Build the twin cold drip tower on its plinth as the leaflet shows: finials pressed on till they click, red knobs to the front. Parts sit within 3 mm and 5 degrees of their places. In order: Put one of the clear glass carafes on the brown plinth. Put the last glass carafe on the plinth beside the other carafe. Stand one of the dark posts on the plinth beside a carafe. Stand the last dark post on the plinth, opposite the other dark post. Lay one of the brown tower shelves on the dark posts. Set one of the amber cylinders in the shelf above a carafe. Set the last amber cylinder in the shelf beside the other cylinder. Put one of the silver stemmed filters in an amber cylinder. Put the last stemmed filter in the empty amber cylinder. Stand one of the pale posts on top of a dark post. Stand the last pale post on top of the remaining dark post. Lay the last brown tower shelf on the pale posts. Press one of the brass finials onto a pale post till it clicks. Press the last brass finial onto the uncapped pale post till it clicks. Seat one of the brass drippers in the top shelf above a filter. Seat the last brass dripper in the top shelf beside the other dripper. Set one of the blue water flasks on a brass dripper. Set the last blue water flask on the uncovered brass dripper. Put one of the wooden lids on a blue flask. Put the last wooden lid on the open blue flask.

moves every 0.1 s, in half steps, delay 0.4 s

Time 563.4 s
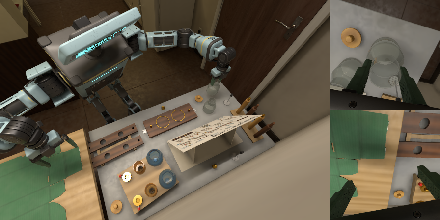C559 R387667291512599488572500570110e307638303 L576688412501600500587499549047e528645472

L402506470501488502500
L402512468501490502500
L404512468500490500500e501500491
L402512468500490500500e503500489
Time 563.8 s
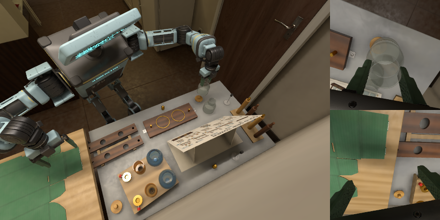C559 R387667291512599488572500570110e307638303 L556683405501600499583500556047e527644476

L404510468500490500500e504502480
L404512468501488502500e505504471
L408508468499488503500
L423510476501492502500
